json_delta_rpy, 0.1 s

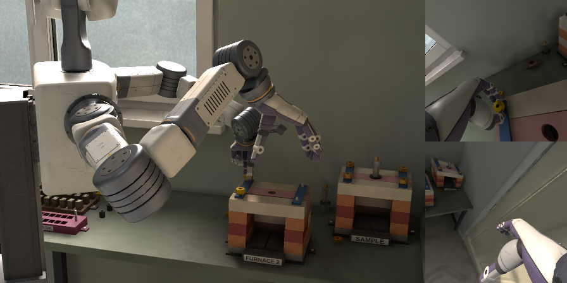R 420 -381 491, 0 0 -100, 100 0 0, 96, tips 15 -12 123, 21 106 124, 4 106 125, -13 107 122, -28 104 102. L 568 250 210, 1 0 -100, -25 -97 0, 29, tips 15 -25 124, 24 -68 125, 6 -69 125, -10 -40 66, -21 -39 60. Base. Camera -41 -1502 896, 26 92 -30, 96 -27 0

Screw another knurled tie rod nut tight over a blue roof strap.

{"left": {"rotation": {"roll": 0.1, "pitch": 0.1, "yaw": 9.6}, "grip": 0.31}}
